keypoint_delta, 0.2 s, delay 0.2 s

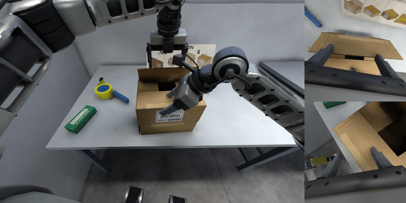R 53 282 268, -54 81 22, 35 -2 94, 80. L 54 207 409, 4 98 18, 100 -3 -3, 110. Base. Head 10 46. Camera 490, 0 71 70, 100 0 0

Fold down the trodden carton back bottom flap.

R501505503500500492504503501 L500545488490508465490500460 B500500500
